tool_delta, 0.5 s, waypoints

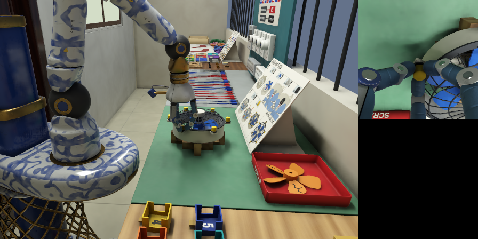R 13 350 808, 6 100 1, 58 -4 81, 12, tips 0 -13 146, 13 8 146, -12 7 146. Base. Camera 1256, 0 38 93, 100 -1 0

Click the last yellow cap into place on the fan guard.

R500500501500500500514t500493500i508504501m495504500 B500500500
